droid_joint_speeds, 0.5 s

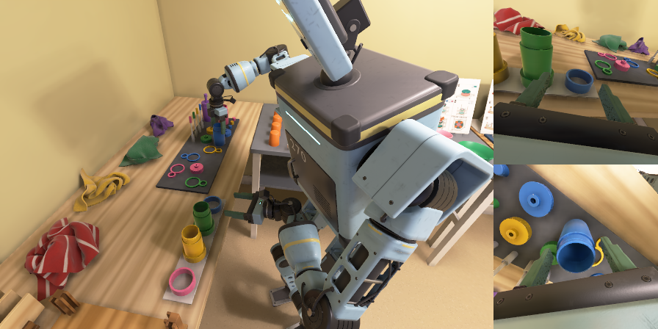R joints 97 112 -101 111 86 -70 -21, 225 -607 104, 0 0 -100, -34 94 0, 78. L joints 47 15 -101 115 -52 -67 -98, 294 -116 74, 78 -60 -17, -61 -79 0, 80. Torso joints 470. Base. Camera 445 464 718, -26 -75 -61, -95 32 1

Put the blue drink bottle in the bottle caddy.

[0.05, -0.06, -0.19, -0.06, -0.06, 0.12, 0.02, 0.29, -0.01, 0.00, 0.00, -0.01, 0.00, 0.00, 0.01, 0.27, 0.003, 0.000, 0.000, 0.000]
